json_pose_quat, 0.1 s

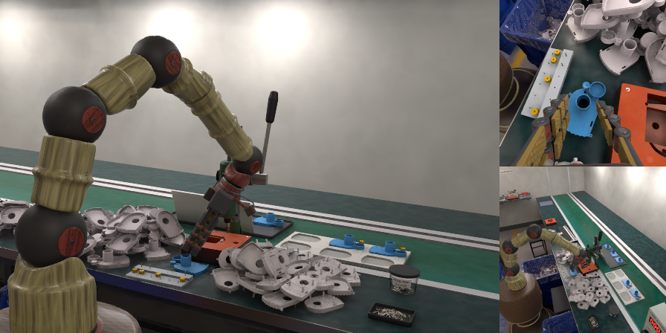R 561 8 78, -19 47 -86, 94 35 -1, 44. Base. Camera -725 -763 596, 89 42 -20, 43 -90 3
{"arm": {"position": [0.561, 0.008, 0.078], "rotation": [0.218, -0.550, -0.793, -0.145], "gripper": 0.044}, "base": [0.000, 0.000, 0.000]}

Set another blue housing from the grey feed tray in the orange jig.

{"arm": {"position": [0.558, 0.021, 0.055], "rotation": [0.217, -0.551, -0.793, -0.145]}}
